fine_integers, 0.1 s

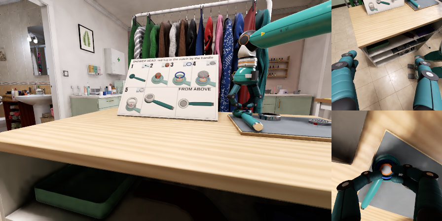R 339 -649 907, 1 0 -100, -50 -87 0, 17, tips 0 -18 129, 12 16 130, -12 16 131. L 505 188 1088, 10 -75 -66, -100 -7 -6, 126, tips 0 75 145, 12 -74 147, -12 -74 147. Base. Head -45 9. Camera 163 -66 983, 70 -70 -16, -71 -71 0
33858,-64922,90673,-30349,8072,-140,1668,0,-1756,12908,1152,1640,13037,-1151,1604,13059,50475,18842,108819,17813,-17048,8719,12610,0,7514,14544,1151,-7410,14652,-1151,-7410,14652,0,0,0,-7853,1560

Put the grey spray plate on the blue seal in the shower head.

33843,-64916,90948,-30346,8076,-137,1624,0,-1797,12910,1151,1656,13033,-1152,1622,13008,50480,18844,108821,17814,-17049,8719,12610,0,7515,14544,1152,-7410,14652,-1151,-7410,14652,-16,-7,0,-7850,1561
